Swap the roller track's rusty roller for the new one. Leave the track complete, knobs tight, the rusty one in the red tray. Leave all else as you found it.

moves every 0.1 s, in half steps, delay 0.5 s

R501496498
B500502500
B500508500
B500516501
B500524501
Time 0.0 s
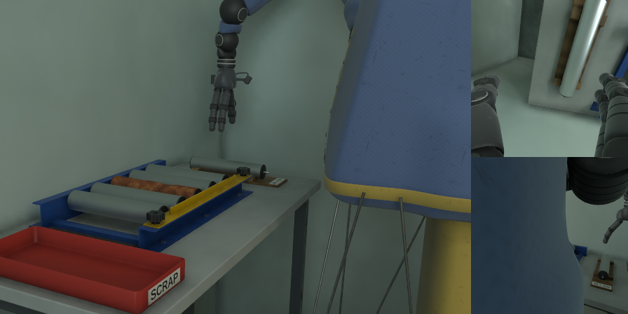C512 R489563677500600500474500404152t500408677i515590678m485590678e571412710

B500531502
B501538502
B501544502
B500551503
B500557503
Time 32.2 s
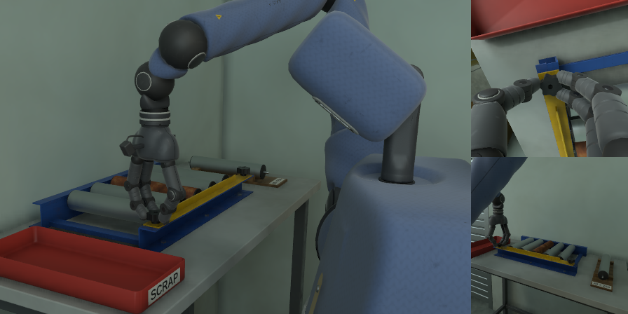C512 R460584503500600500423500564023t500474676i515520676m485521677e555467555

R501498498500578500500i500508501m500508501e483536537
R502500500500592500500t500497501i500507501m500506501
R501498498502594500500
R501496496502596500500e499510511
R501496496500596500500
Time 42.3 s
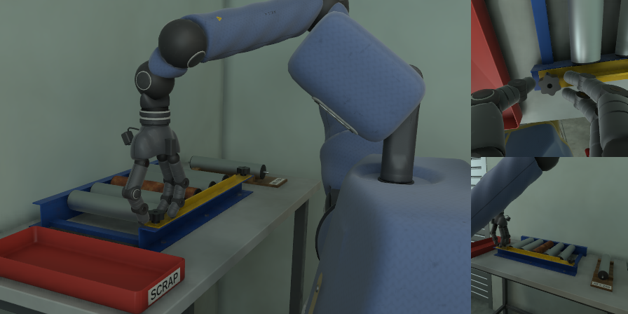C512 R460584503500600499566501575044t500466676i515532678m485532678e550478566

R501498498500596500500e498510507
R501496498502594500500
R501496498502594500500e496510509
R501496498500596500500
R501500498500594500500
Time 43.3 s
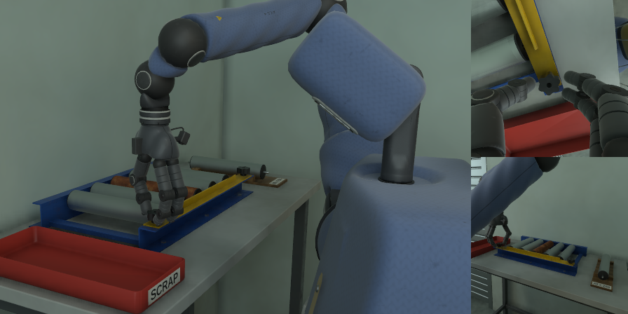C512 R460584503500600500561500421044t500466676i515532678m485532678e548479567

R501498498500596500500
R501498498500596500500
R501496498500596500500e500510508
R501496498500594500500
R501498498500592500500
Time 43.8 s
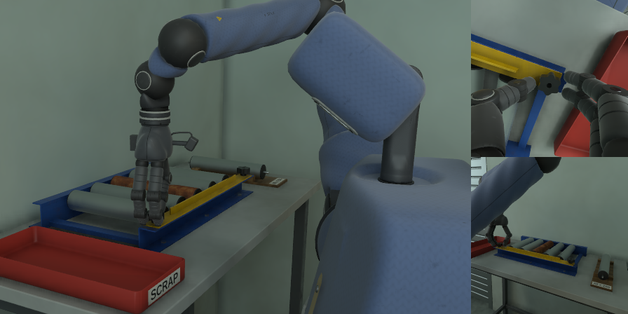C512 R460584503500600501487501401044t500466676i515532678m485532678e548480568

R501498498500594502500e499512511
R501498498502592501500
R501498498500564500500
R501498496500526500500
R501496498
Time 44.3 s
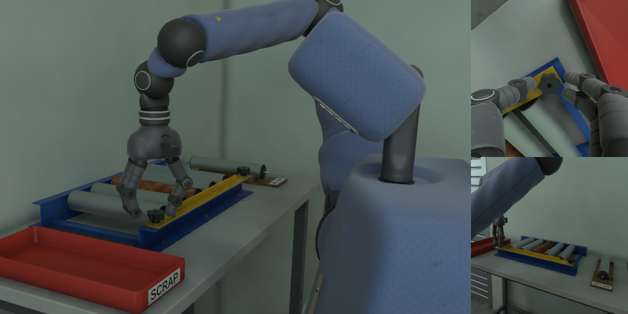C512 R460584503500600500411500455044t500466676i515532678m485532678e547481569

hold
Rt500501500i500498500m500498500
R501498498500500500500t500510500i500489500m500490500
R501498498500502500500t500511500i500488500m500488500
Rt500511500i500489500m500489500
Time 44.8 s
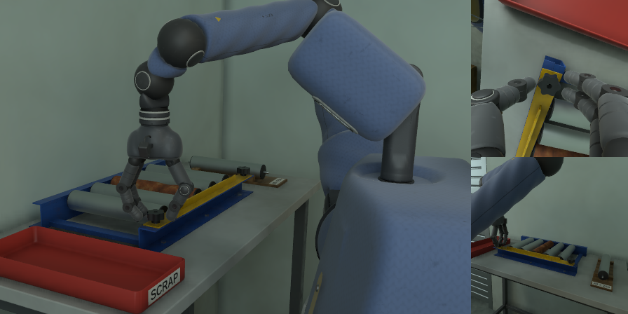C512 R460584503500600500401500517044t500466676i515532678m485532678e546482569

R501498498500498500500t500498500i500495500m500495500
R500498498500494500500t500503499i500498499m500499499
R500498498500488500500t500514495i500491496m500492497
R501498498500460500500t500524491i500485494m500486494e515486488
R501498498500428500500t500527489i500482493m500483494
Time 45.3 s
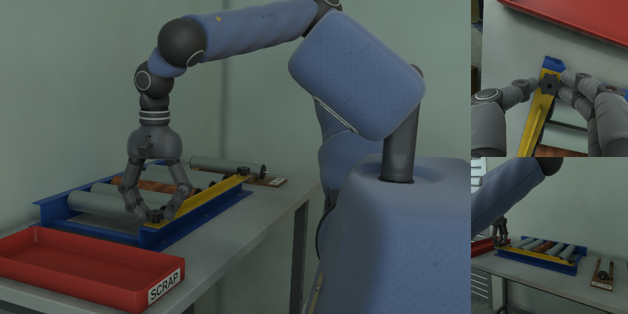C512 R460584503500600500402500518033t500471676i515526678m485527678e546482569

R501496498500408500500t500527489i500482493m500484494
R501496498500404500500i500481493
R501496498500404500500
R501496498500402500500m500484494
R501496496500402500500
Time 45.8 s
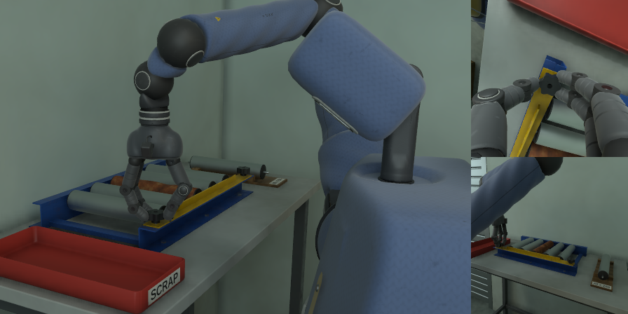C512 R460584503501600500400501505023t500474676i515520677m485519677e547480568

R501496496500404500500e497512513
R501496496500404500500
R501496498500404500500e501510510
R503496495500406500500
R503496495500406500500
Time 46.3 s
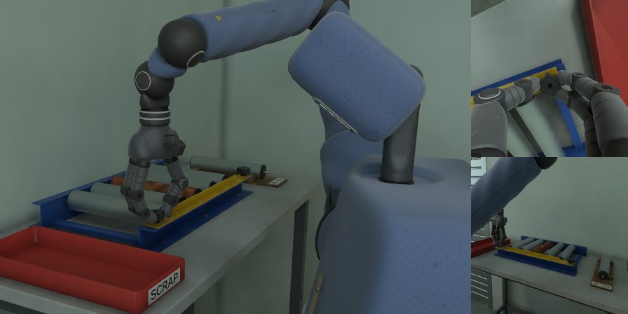C512 R460584503500600500432500427022t500475676i515520678m485519677e549477565

R503496495500406500500
R503496497500404500500e503504503
R503496497500404500500
R503496497500404500500
R503496497500404500500
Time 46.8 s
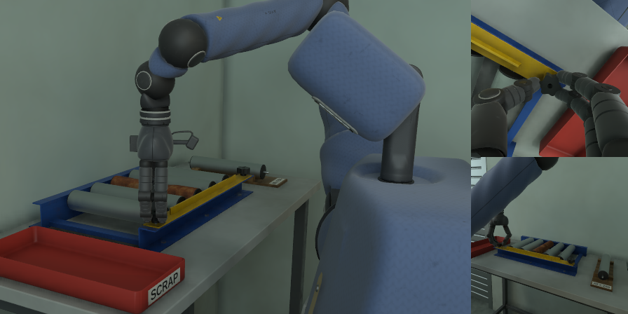C512 R460584503500600500514500401022t500475676i515520678m485519677e549478566

R503496497500406500500e502502501
R503496497500406500500
R503496497500404500500
R503496497500404500500e504500501
R503496497500404500500
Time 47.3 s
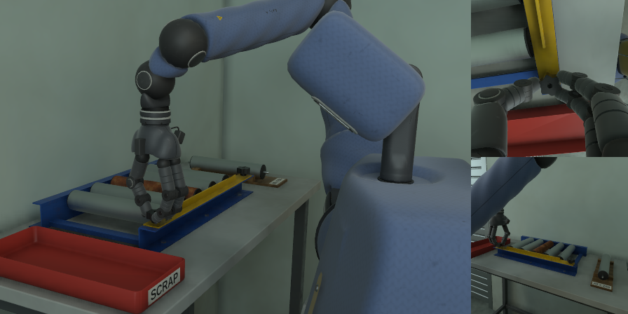C512 R460584503500600500586500448022t500475676i515520678m485519677e550476565

R504496499500406500500
R504496499500404500500e504502501
R504496499500404500500
R504496499500404500500
R503496497500406500500e501500498
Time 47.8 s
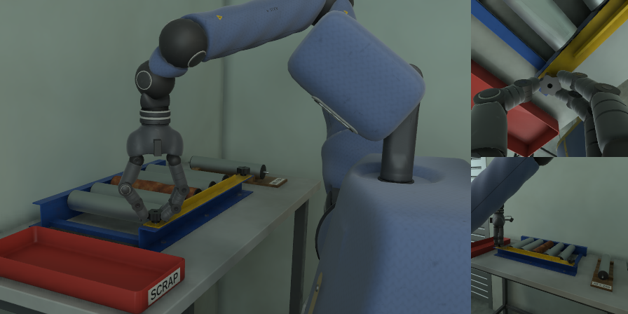C512 R460584503500600500594500534022t500475676i515520678m485519677e551475563

R502496500500406500500
R502496500500404500500
R502496500500404500500
R502496500500404500500e500500498
R502496500500406500500
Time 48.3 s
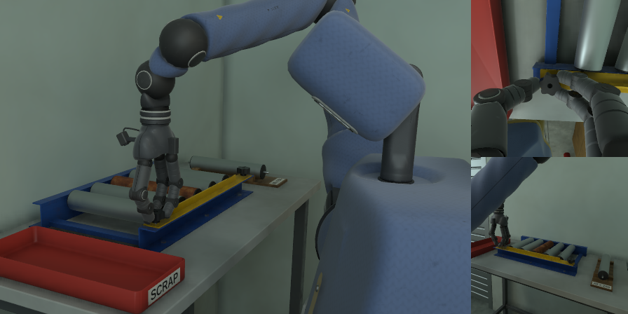C512 R460584503500600499533501594022t500475676i515520678m485519677e552473562

R502496500500430500500
R501496498500468500500
hold
hold
R501498498500504500500t500518493i500486495m500489496
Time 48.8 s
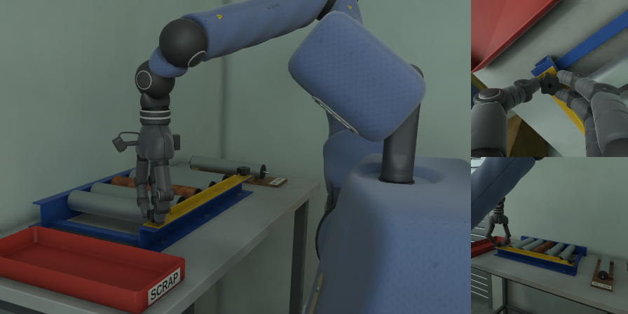C512 R460584503500600500448500585022t500475676i515520678m485519677e553472560

R501498498502506500500t500505498i500496499m500497499
Rt500499500i500501500m500501500
Rt500498500i500502500m500502500
R502498500500504500500t500497500i500503500m500503500
R501498498500516500500t500496500i500505500m500505500e496516517
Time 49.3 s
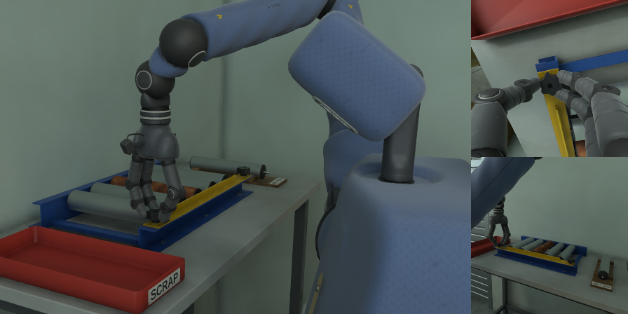C512 R460584503500600499424500565022t500475676i515520678m485519677e553471560

R501498498500546500500t500492500i500510500m500510500e485538539
R500498498500576500500t500495500i500508500e485538537
R500498498500592500500t500498500
R501496496500596500500m500503501
R503496495500594500500e499510511
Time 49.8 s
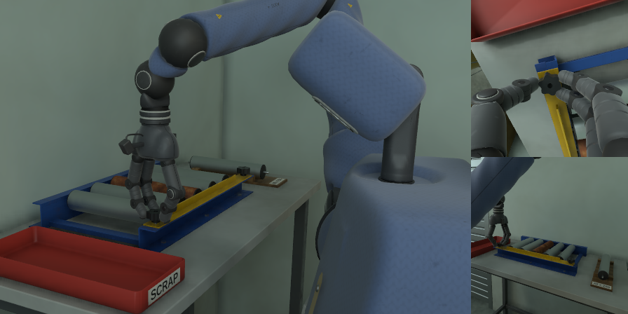C512 R460584503500600500426500567027t500472676i515523678m485521677e553471559

R501496498502594500500
R502498500502594500500e497512511
R501498498500596502500
R501498498500596502500
R501496498500594500500e496508509
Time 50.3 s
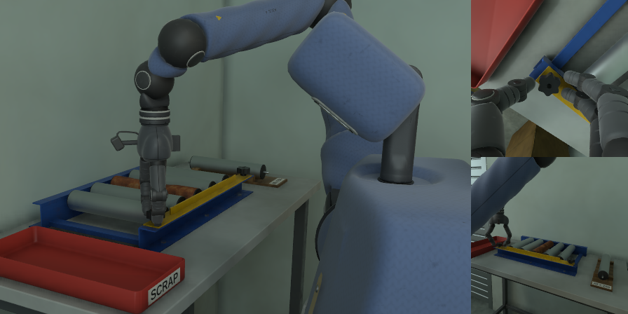C512 R460584503500600499484501599044t500466676i515532678m485532678e550476564

R501498496500594500500e500500502
R501498498500594500500
R501496498502594500500
R502498500502596500500
R501498498500596500500
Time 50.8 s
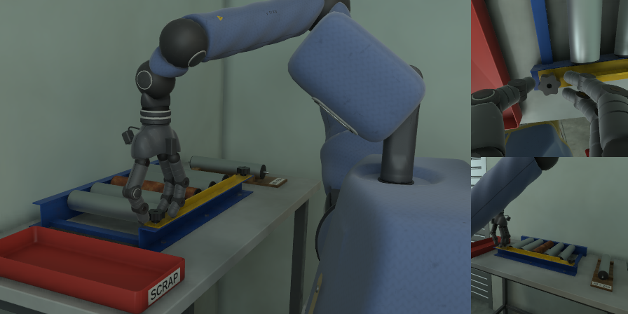C512 R460584503500600499566501575044t500466676i515532678m485533678e550478566

R501498498500594502500e499514513
R501498498500594502500
R501498498500594500500
R501496498500596500500e496508507
R501496498500594500500
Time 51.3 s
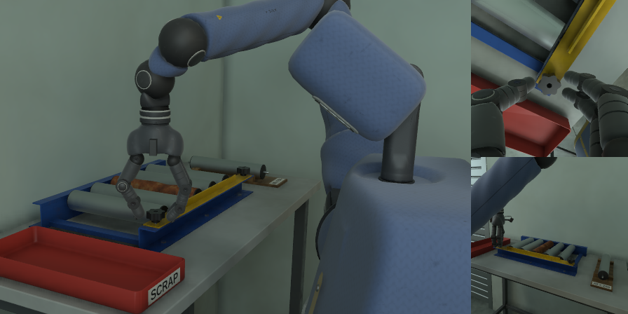C512 R460583503500600500600500496044t500466676i515532678m485533678e550477565

R501498498500594500500
R501498498500594500500e496510507
R501498498502594500500
R501498498500596500500e496512509
R501496498500596500500
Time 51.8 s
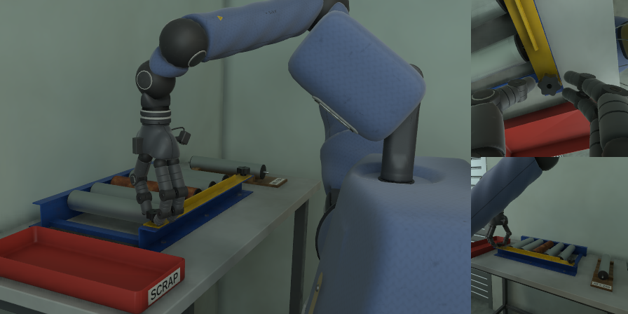C512 R460583503500600500561500421044t500466676i515532678m485533678e549478567

R501496498500594500500
R501498498500594500500e496512509
R501498496500594500500
R501498498500596500500
R501496498502596500500e498510509
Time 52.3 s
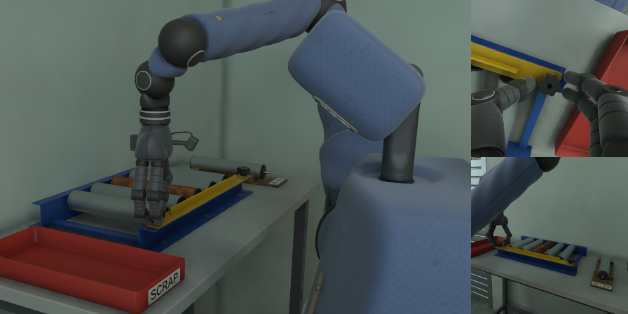C512 R460584503500600500477500403044t500466676i515532678m485533678e548479567

R501498498502594500500
R501498498500592502500
R501496498500562502500
R501496498500524500500
R501498498
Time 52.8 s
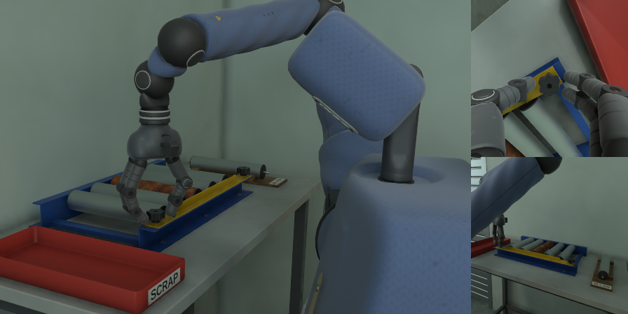C512 R460584503500600500410500456044t500466676i515532678m485533678e547480568

hold
hold
hold
R501496498500502500500t500506500i500493500m500493500
R501498496500504500500t500512500i500488500m500487500
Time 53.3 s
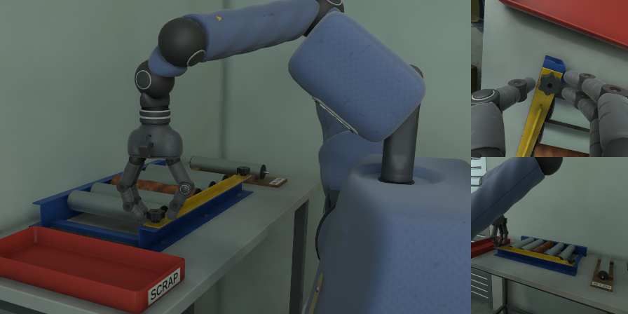C512 R460583503500600500402500518044t500466676i515532678m485533678e547481569

Rt500512500i500488500m500487500
R501498498500498500500t500503499i500498499m500497499
R501496498500492500500t500509496i500494497m500493496
R501498498500484500500t500519492i500488495m500485494
R501496498500454502500t500524490i500483494m500481493e507494494
R500494498500422502500i500486495
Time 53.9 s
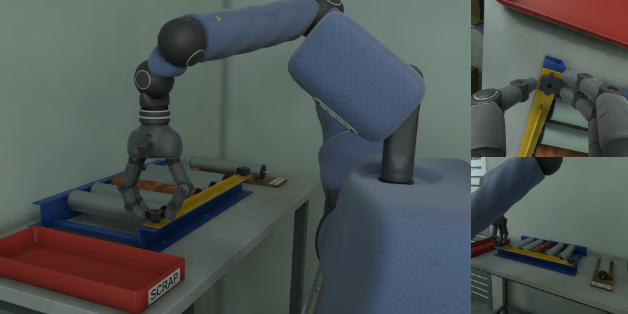C512 R460584503501600500402501519033t500472677i515527678m485527679e547481569

R500496498500408500500t500525490i500486495m500480493
R500496498500404500500
R500494498500402500500e504500499
R500496498500404500500
R500496498500404500500
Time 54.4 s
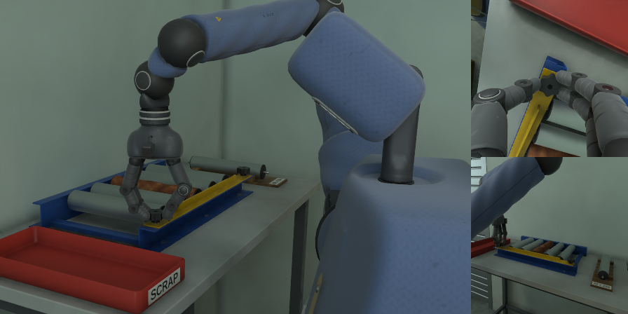C512 R460584503500600500400500502022t500476676i515519676m485522677e548480568

R499496496500404500500
R499496496500402500500e502502501
R499496496500402500500
R499496496500404500500
R499496494500402500500
